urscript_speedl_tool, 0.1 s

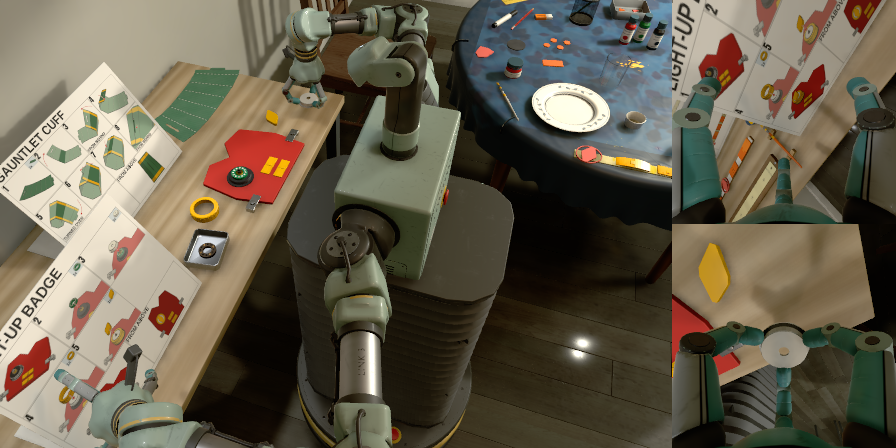R -92 1014 1254, 0 100 1, 98 0 18, 46, tips 0 -33 136, 27 15 132, -25 14 132. L -395 890 338, -61 66 44, 73 24 64, 142, tips 0 82 147, 71 -41 147, -71 -41 147. Base. Camera 1876, -1 78 62, 100 1 0

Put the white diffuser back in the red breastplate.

speedl(in_tool([-0.057, -0.060, -0.100, 0.18, 0.21, -0.28]), a=5) # right
rq_move(199) # right
set_thumb([0.000, 0.000, 0.000]) # right
set_index([0.000, 0.000, 0.000]) # right
set_middle([0.000, 0.000, 0.000]) # right
speedl(in_tool([0.000, 0.002, -0.003, 0.00, 0.00, 0.00]), a=5) # left
rq_move(0) # left
set_thumb([0.000, 0.000, 0.000]) # left
set_index([0.000, 0.000, 0.000]) # left
set_middle([0.000, 0.000, 0.000]) # left
set_base([0.000, 0.000, 0.00])
